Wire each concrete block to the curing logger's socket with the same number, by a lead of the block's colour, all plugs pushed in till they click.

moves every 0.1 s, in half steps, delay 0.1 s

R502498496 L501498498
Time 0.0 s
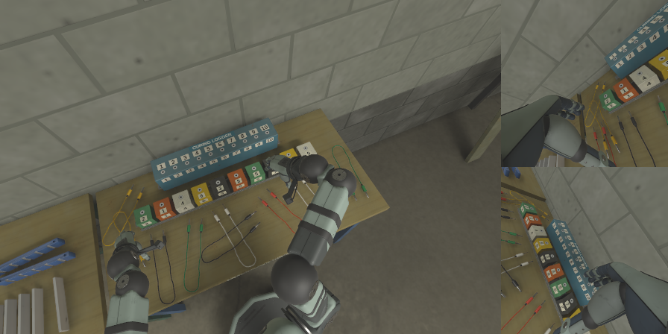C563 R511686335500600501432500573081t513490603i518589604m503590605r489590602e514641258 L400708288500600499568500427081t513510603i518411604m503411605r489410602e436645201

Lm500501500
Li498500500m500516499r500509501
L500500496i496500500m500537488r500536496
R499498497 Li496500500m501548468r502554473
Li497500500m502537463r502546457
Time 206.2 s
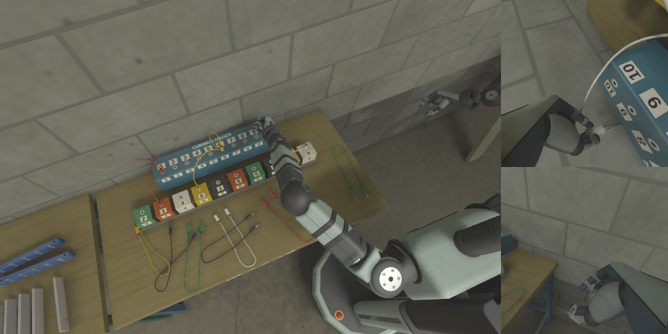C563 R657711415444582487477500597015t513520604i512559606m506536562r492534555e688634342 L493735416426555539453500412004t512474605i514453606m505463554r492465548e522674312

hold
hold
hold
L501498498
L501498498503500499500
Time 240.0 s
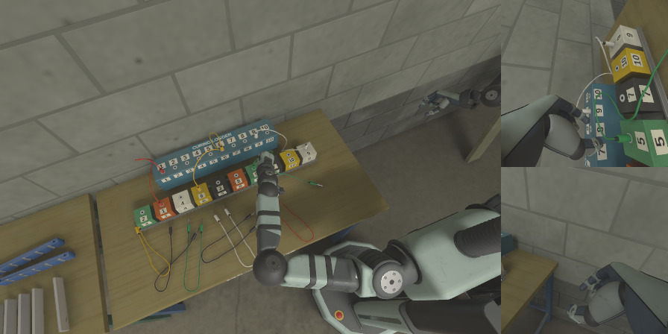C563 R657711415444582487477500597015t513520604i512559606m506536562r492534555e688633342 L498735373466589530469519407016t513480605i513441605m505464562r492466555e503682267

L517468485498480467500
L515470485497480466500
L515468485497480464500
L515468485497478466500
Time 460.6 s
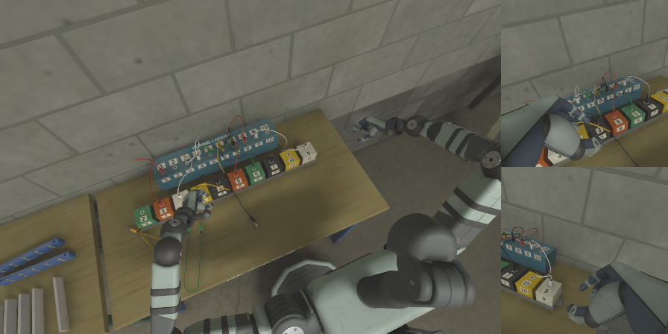C563 R589712389445582485474500597016t512519604i513559605m505536562r492534556e633636314 L456709324553582523540500408015t513480604i513441605m506463562r491467556e439685224

L547548511500540496500
L541552515499540497500
L539554516499540497500
L536556517499538497500
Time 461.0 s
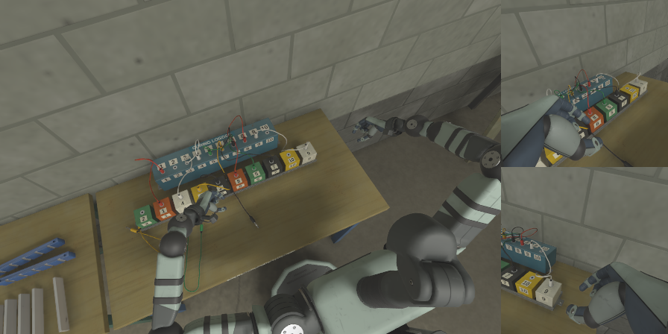C563 R588712389445582485474500597016t512519604i513559605m505536562r492534556e633636314 L465720326559580506512498401015t513480604i513441605m506463562r491467556e439685230

L531558519499538497500
L528560520500538496500e501502567
L526562521500540496500e502506574
L521560522501538498500e507508578
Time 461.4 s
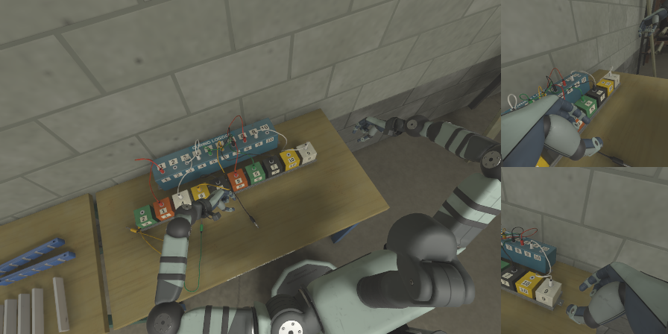C563 R588712389445582485474500597016t512519604i513559605m505536562r492534556e633636314 L473734330561578486480497402015t513480604i513441605m506463562r491467556e439685243

L520560521501538498500
L520562521499538497500
L517564522499540497500
L512562522499538497500
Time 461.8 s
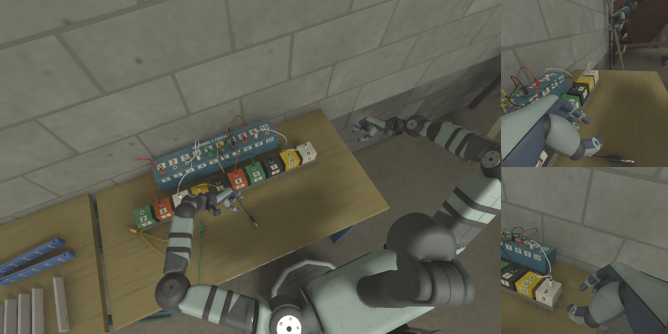C563 R588712389445582485474500597016t512519604i513559605m505536562r492534556e633635314 L476746334557577470456498410015t513480604i513441605m506463562r491467556e442686262

L509564521499538497500
R501498498 L507566520500538496500
L505564519500538496500
L504558517501538498500
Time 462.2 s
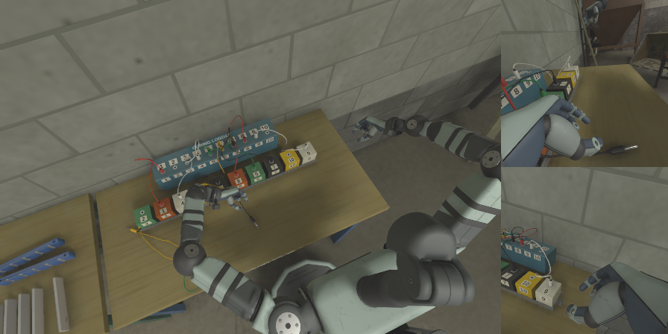C563 R588712389445582485474500597016t512519604i513559605m505536562r492534556e633635314 L477760338548575455433499426015t513480604i513441605m506463562r491467556e453693282

L501544513500532500500
L501532507500526500500
L499514502500514500500
L501504498
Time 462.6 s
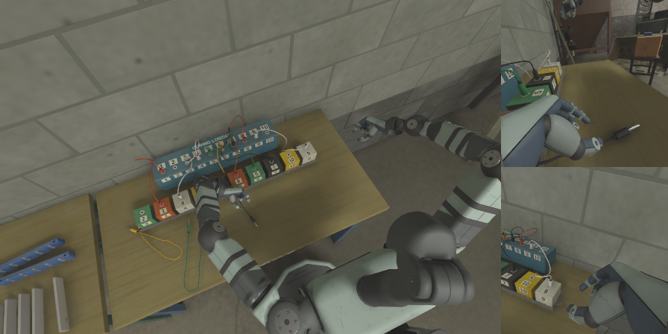C563 R589712389445582485474500597016t512519604i513559605m505536562r492534556e633635314 L477769341538574445418500443015t513480604i513441605m506463562r491467556e463701293

L500498496500500500500
hold
hold
L513504479500498500500
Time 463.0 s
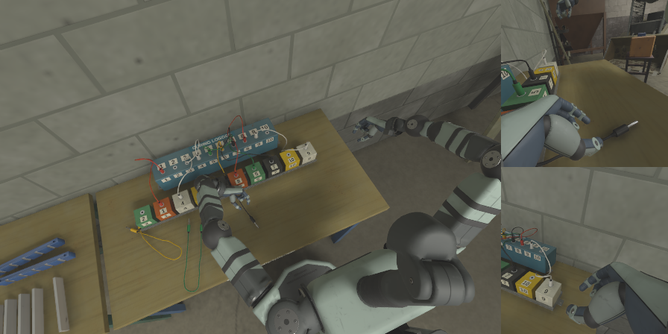C563 R589712389445582485474500597016t512519604i513559605m505536562r492534556e633635314 L477769340538574445418500443015t513480604i513441605m506463562r491467556e463701294

L524510462500496500500
L526516452
L525524454502496501500
L521528465500494500500
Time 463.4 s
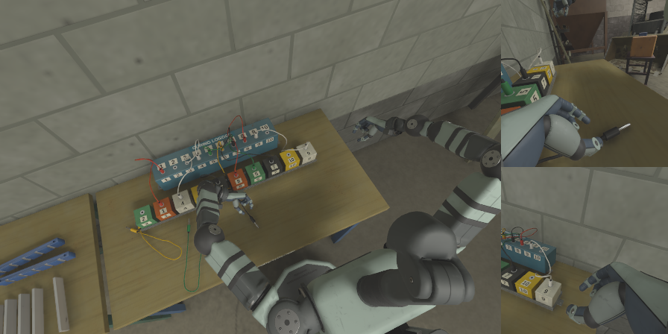C563 R589712389445582485474500597016t512519604i513559605m505536562r492534556e633635314 L482772333539574445419499442015t513480604i513441605m506463562r491467556e456697286

L514530476500494500500
L509528484501496498500
L504522491501496498500
L502512494500498500500
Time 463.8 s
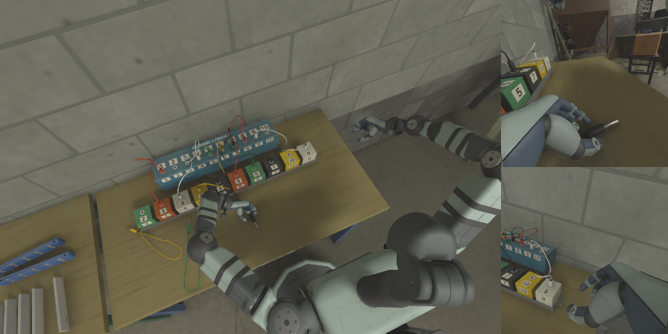C563 R589712389445582485474500597016t512519604i513559605m505536562r492534556e633635314 L484778329541574447421500439015t513480604i513441605m506463562r491467556e453700283

hold
Lt498500500
hold
Lt498499500i499501500
L502504496t499496500i500505500
hold
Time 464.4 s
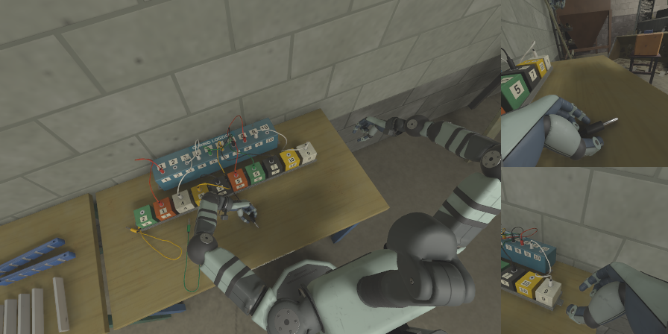C563 R589712389445582485474500597016t512519604i513559605m505536562r492534556e633635314 L484778329541574447421500438015t514480604i513442605m506463562r491467556e453700283

Lt499495500i500505500
Lt499496500i500506500
Lt498496500i500506500
Lt498496500i500507500
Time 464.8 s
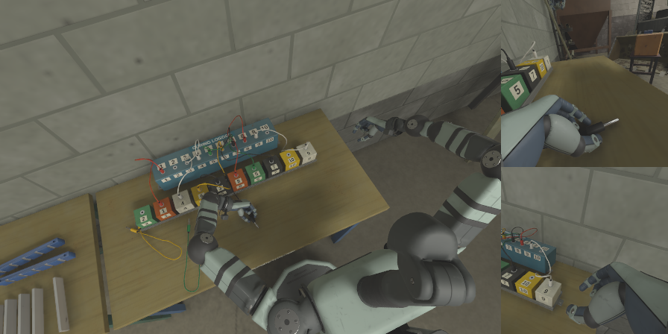C563 R589712389445582485474500597016t512519604i513559605m505536562r492534556e633636314 L485778329541574448421500438009t514475605i513445606m506463562r491467556e453700283

Lt499495500i501508499
Lt499495500i501509499
Lt499495500i501508499
Lt499495498i501508497r500500499
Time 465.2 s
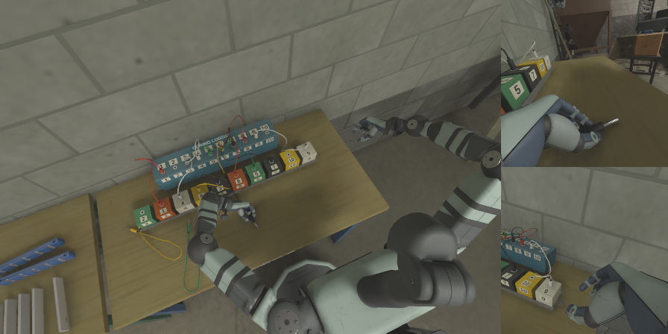C563 R589712389445582485474500597016t512519604i513559605m505536562r492534556e633636314 L485778329541574447421500438004t514473605i514450607m506463562r491467556e453700283

Lt499489496i501513495m500500498r500500498
Lt499484494i502517493m500500497r500500497
Li502516494
L500502496t500484494m500500497r500500498
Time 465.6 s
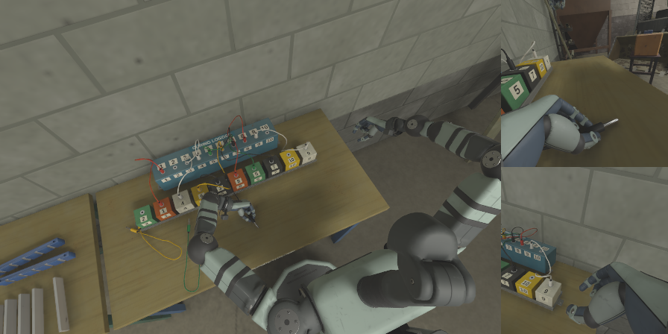C563 R589712389445582485474500597016t512519604i513559605m505536562r492534556e633636314 L485778329541574447421500438002t514472605i513451606m506463560r491466553e453700283

L500492496m500500497r500500498
L500478496e496494498
L499460497t501487496i503514495m500500497r500500498
L502446496504500502500t500492498i502510497r500500498
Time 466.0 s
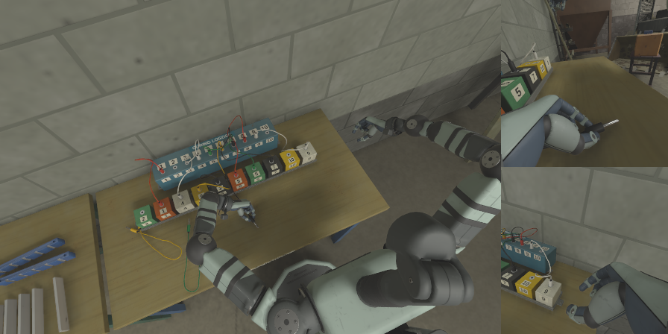C563 R588712389445582485474500597016t512519604i513559605m505536562r492534556e633636314 L484775329541574447421500438002t513472604i513451606m506463557r492466551e452698282

L502430496507500505500t500493498i501509497m500500497r500500498
L502418496511500511500r500499498
L498404499519500516500i501508497m500499499
L496398500524498521500t501491497i502509497
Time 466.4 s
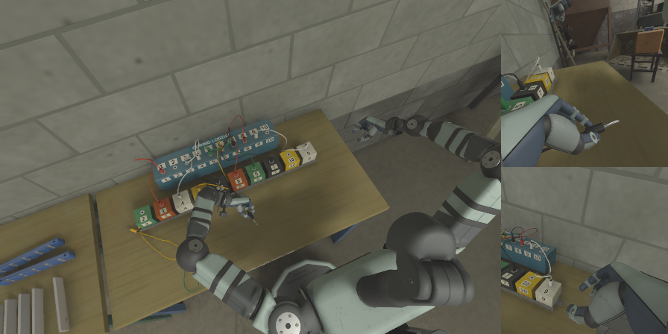C563 R589712389445582485474500597016t512519604i513559605m505536562r492534556e633636314 L484758329536581454421499438003t513473605i513451606m506463554r491466549e448685275

L493394501526498521500t501489497i502510497r500499499
L490392504526500521500t501488496i502512496m500500499
L485394509526500521500t502487496i502514495r500499499e501444460
L482398512528498522500t502486495i502515494r500499499
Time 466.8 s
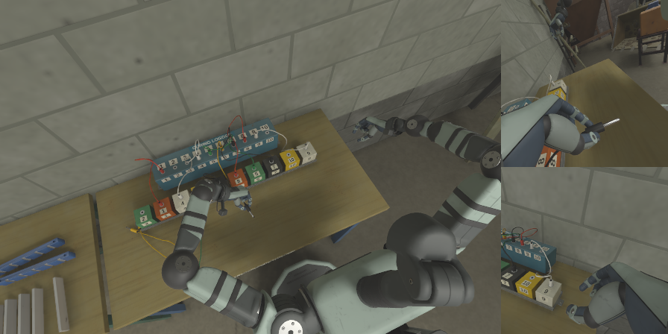C563 R589712389445582485474500597016t512519604i513559605m505536562r492534556e633636314 L481736331522593471422499437003t513472604i514451606m506462554r491465548e447671264

L477400514528498522500t502484495i502517494
L474402515525500523500t502486496i502514495
L473402519525500523500t501491498i502509497
L472404521528498522500t501493498i502508497
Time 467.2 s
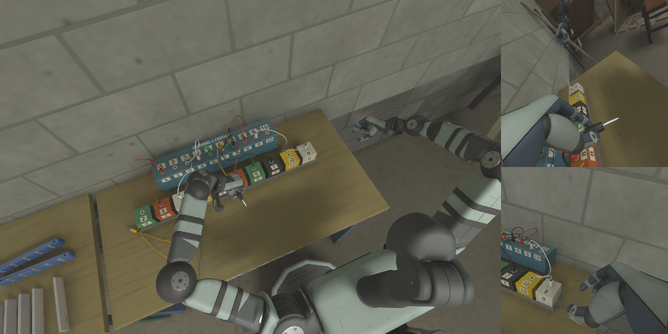C563 R588712389445582485474500597016t512519604i513559605m505536562r492534556e633636314 L475716336506599490423498436003t514472605i514451606m506463553r491464547e450660257

L470404520528498522500i501508497
L468406519526498521500m500500501r500500501
L470404520527500524500t501492498e525464491
L470406520527500524500
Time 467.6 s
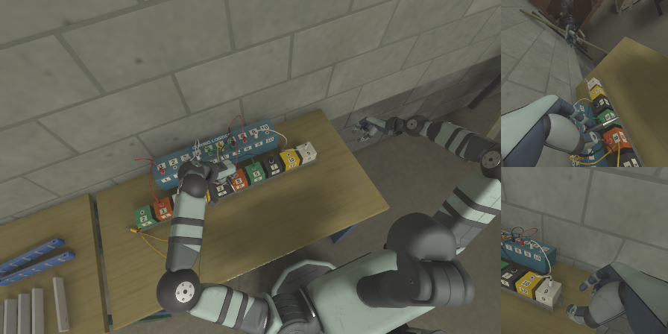C563 R588712389445582485474500597016t512519604i513559605m505536562r492534556e633636314 L468696341490599510424498435003t514473605i514451606m506463554r491464548e455651253

L469406522528498522500
L467406523528498522500
L462412523526498521500
L457418530528498522500
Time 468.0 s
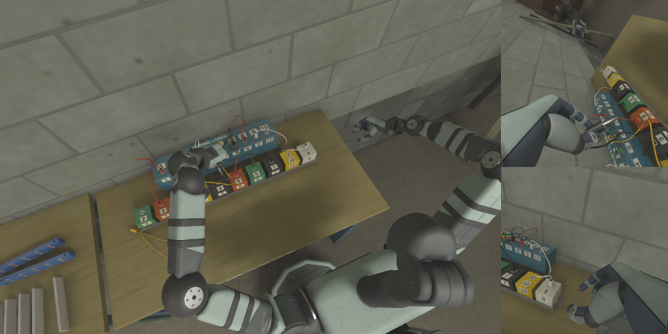C563 R589712389445582485474500597016t512519604i513559605m505536562r492534556e633636314 L459674348472591531425499434004t514473605i514451606m506463554r491464548e461644252

L447430539528498522500
L438442546527498524500t501491497
L429466551527498524500t501489497i501510497
L426490554528498522500t501488496i501512496m500500499r500500499
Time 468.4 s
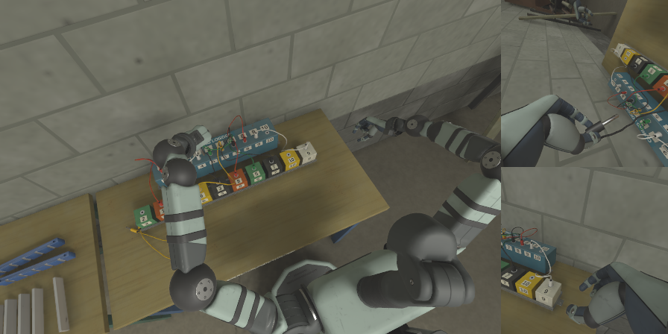C563 R589712389445582485474500597016t512519604i513559605m505536562r492534556e633636314 L447664358459579545425499433003t514473605i513451606m506463554r491464548e464643256

L423520555528498522500t501487495i502513495
L429546551526498521500t501485495i502515494
L438570546520500515500t501484495i503516494
L449584540511500509500e464556529
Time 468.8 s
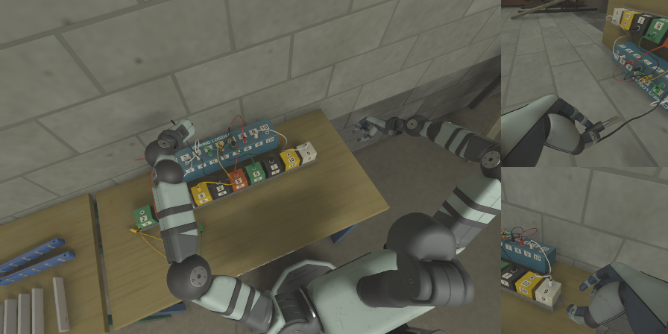C563 R588712389445582485474500597016t512519604i513559605m505536562r492534556e633636314 L430675371448563557426500433003t514472604i513451606m506463553r491464547e458651260

L458592535t501486496i502514495
L466596529t501488496i502513495
L470600527t500493498i501508497
L470600525
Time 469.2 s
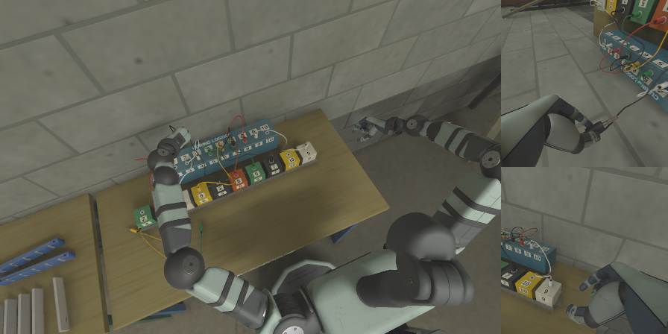C563 R588712389445582485474500597016t512519604i513559605m505536562r492534556e633636314 L424693377447562558426500433003t514472605i513451606m506463553r491464547e453661267

L471602523m500500501r500500501
L474604522
L477606519
L481604514
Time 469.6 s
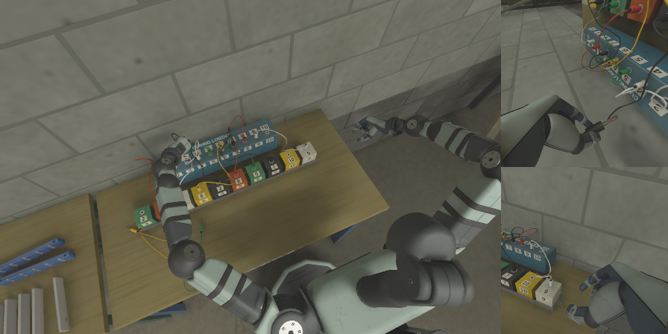C563 R588712389445582485474500597016t512519604i513559605m505536562r492534556e633636314 L417718382447562558426500433003t514472605i513451606m506463554r491464548e451673273

L487598510
L493584506
L497564501502500501500
L501546498
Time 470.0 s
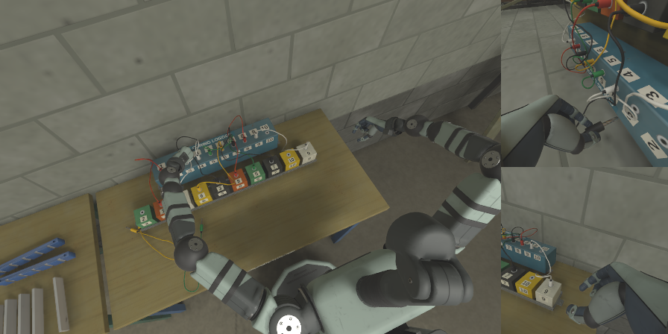C563 R588712389445582485474500597016t512519604i513559605m505536562r492534556e633636314 L416735384447562558426500433003t514472605i513451606m506463554r491464548e450684277

L501522498
L501506498
hold
hold
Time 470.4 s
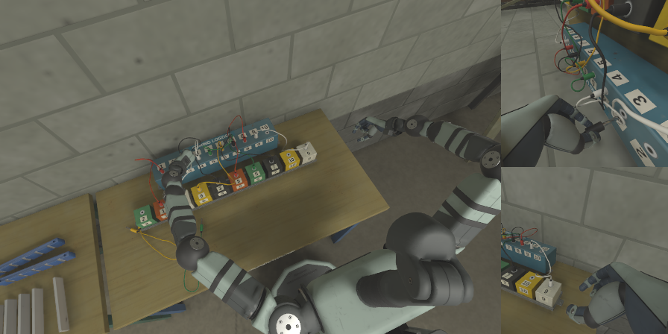C563 R588712389445582485474500597016t512519604i513559605m505536562r492534556e633636314 L416737384447562558426500433003t514472605i513451606m506463554r491464548e450686278

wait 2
L503494488e493504491
L504494480
L504498476
L505504476
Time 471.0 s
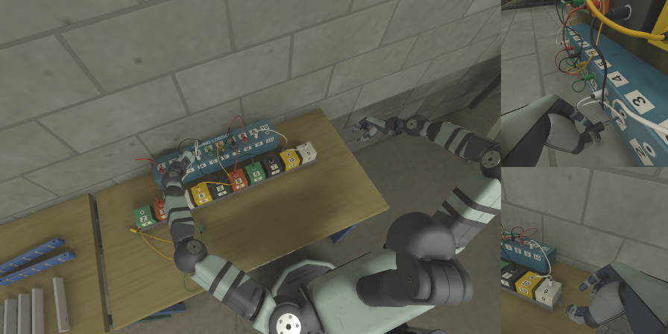C563 R588712389445582485474500597016t512519604i513559605m505536562r492534556e633636314 L416736381447562558426500433003t514472605i513451606m506463554r491464548e448685274

L505510483
L505512493
L501510503
L499504508
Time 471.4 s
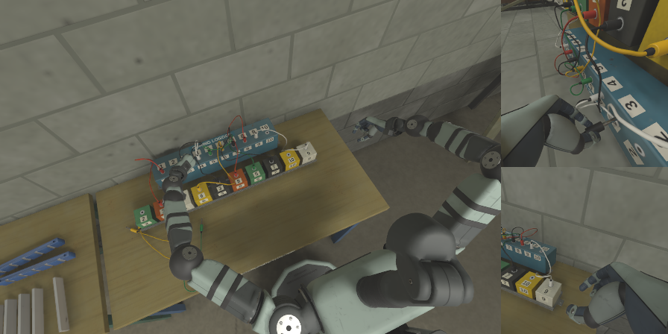C563 R588712389445582485474500597016t512519604i513559605m505536562r492534556e633636314 L416739379447562558426500433003t514472605i513451606m506463554r491464548e447686273

L498498514
L499498519
L497498523
L495498522
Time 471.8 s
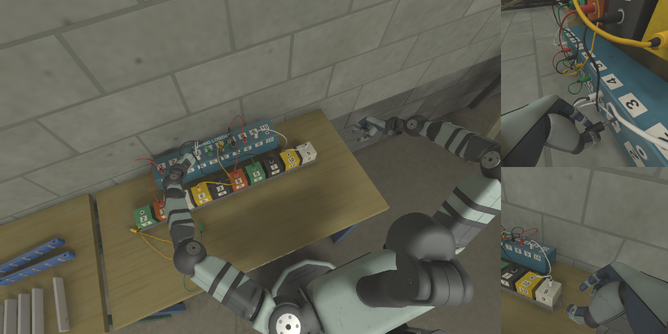C563 R588712389445582485474500597016t512519604i513559605m505536562r492534556e633636314 L415739383447562558426500433003t514472605i513451606m506463554r491464548e450688278

L495498522
L498498521
L499498519
L498498514
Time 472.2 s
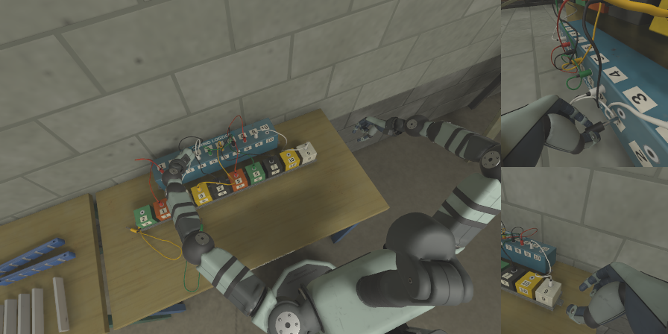C563 R588712389445582485474500597016t512519604i513559605m505536562r492534556e633636314 L415739388447562558426500433003t514473605i513451606m506463554r491464548e454692285

L500498506
L501498498
L503496488
L505494478
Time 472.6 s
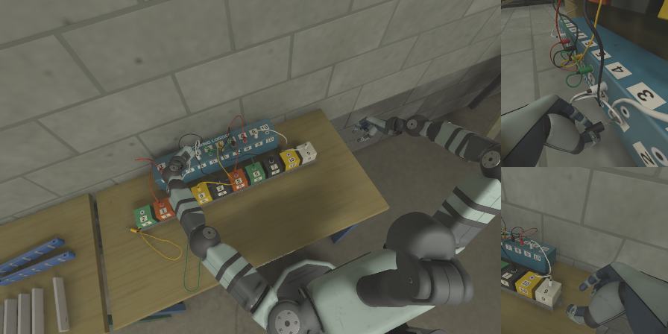C563 R589712389445582485474500597016t512519604i513559605m505536562r492534556e633636314 L414739390447562558426500433003t514472605i513451606m506463554r491464548e455693286

L507494473
L509494473
L509492478
L507492483
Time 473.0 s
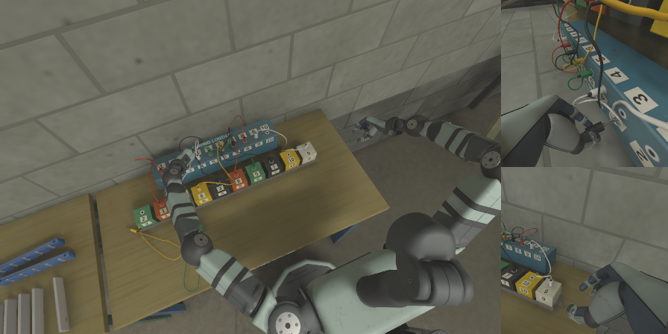C563 R588712389445582485474500597016t512519604i513559605m505536562r492534556e633636314 L415738385447562558426500433003t514472605i513451606m506463554r491464548e451688279

L506496490
hold
hold
hold
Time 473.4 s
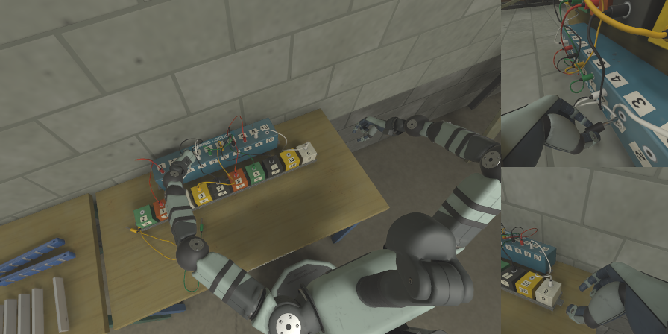C563 R588712389445582485474500597016t512519604i513559605m505536562r492534556e633636314 L416738384447562558426500433003t514472605i513451606m506463554r491464548e450687278

L493500495
L484502491
L478504491
L479504494
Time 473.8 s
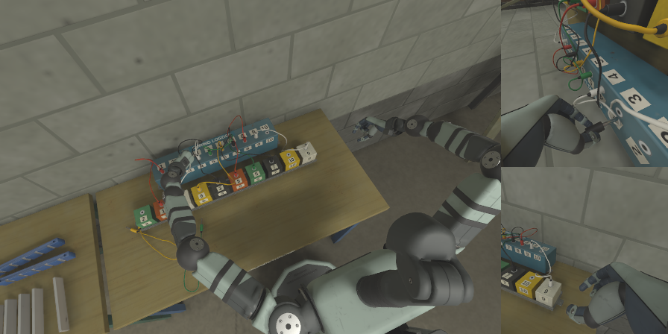C563 R588712389445582485474500597016t512519604i513559605m505536562r492534556e633636314 L413738383447562558426500433003t514472605i513451606m506463554r491464548e450689278

L490502504
L499500513
L507498520
L513498521
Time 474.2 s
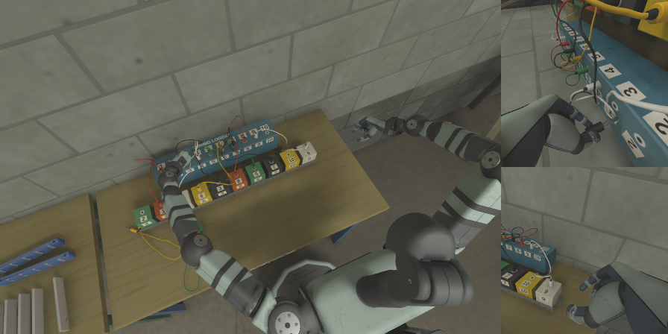C563 R588712389445582485474500597016t512519604i513559605m505536562r492534556e633636314 L412739386447562558426500433003t514473605i513451606m506463554r491464548e453692282

L515498521
L513498521
L512500522
L515498521
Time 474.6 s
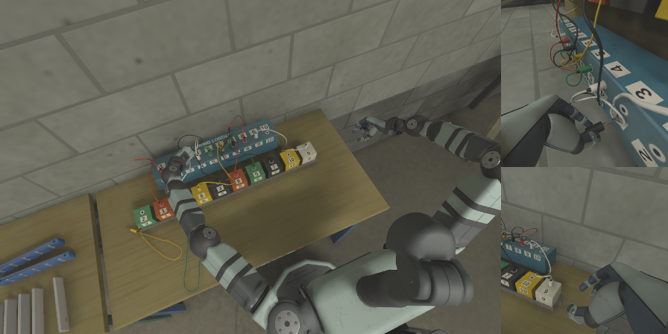C563 R588712389445582485474500597016t512519604i513559605m505536562r492534556e633636314 L414739392447562558426500433003t514473605i513451606m506463554r491464548e458696289

L517498518
L515498511500498500500
L512498503
L504496495
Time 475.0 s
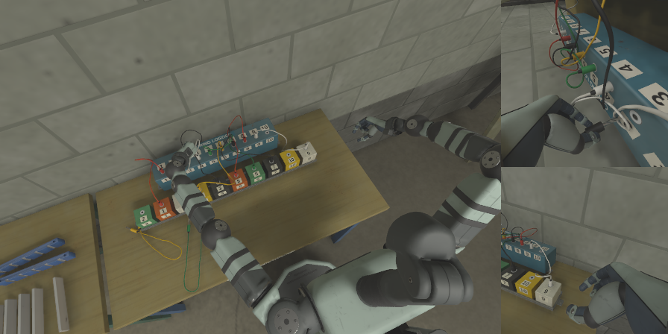C563 R589712389445582485474500597016t512519604i513559605m505536562r492534556e633636314 L417739395447562558426500433003t514473605i513451606m506463554r491464548e463699293

L493496484
L488498471
L488496461
L494496457
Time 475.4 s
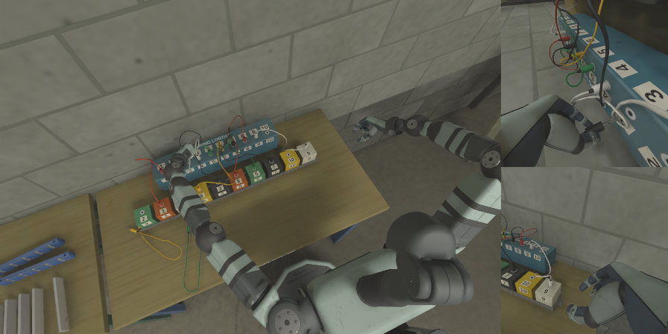C563 R589712389445582485474500597016t512519604i513559605m505536562r492534556e633636314 L414739391447562558426500432003t514472605i513451606m506463554r491464548e457694287

L501494461
L508494469
L513494479
L513494488
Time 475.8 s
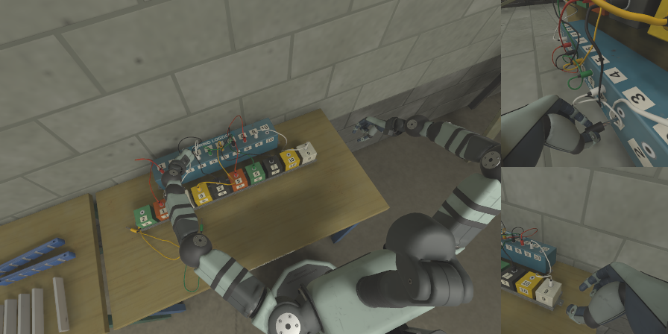C563 R588712389445582485474500597016t512519604i513559605m505536562r492534556e633636314 L415738384447562558426500432003t514472605i513451606m506463554r491464548e451688279

L509494493
hold
hold
hold
L503502499
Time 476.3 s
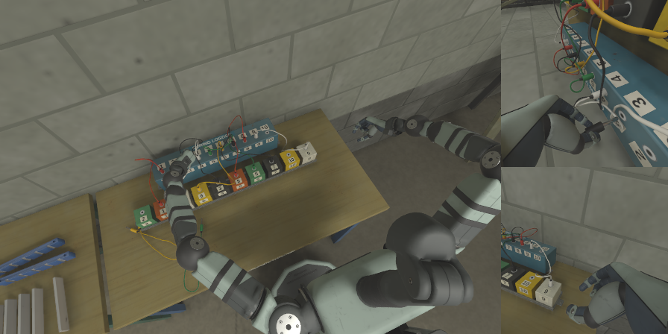C563 R588712389445582485474500597016t512519604i513559605m505536562r492534556e633636314 L416737384447562558426500432003t514473605i513451606m506463554r491464548e450686278

L502506501498500499500
L502510501
L501512498
L502510496
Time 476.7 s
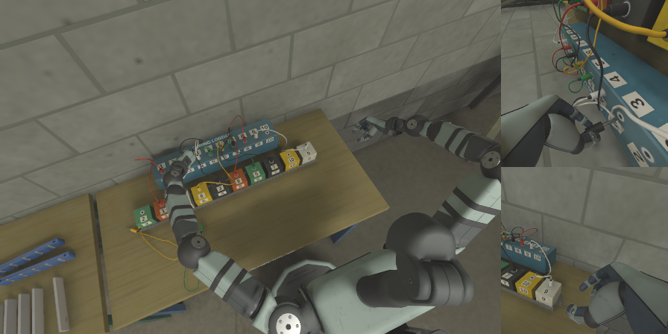C563 R588712389445582485474500597016t512519604i513559605m505536562r492534556e633636314 L416739384447563557426500432003t514473605i513451606m506463554r491464548e451688279

L502508496
hold
hold
hold
